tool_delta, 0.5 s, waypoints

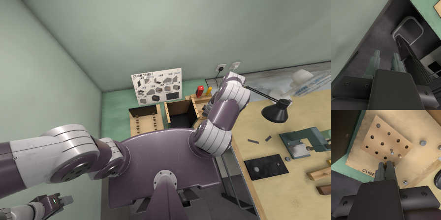R 332 955 392, 0 100 1, 59 -1 81, 6. L -394 584 -136, -1 100 -1, 77 1 64, 30. Base. Camera 1848, 0 91 42, 100 0 0

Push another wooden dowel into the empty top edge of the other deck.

R550477313500500451494 L500499500 B500500500
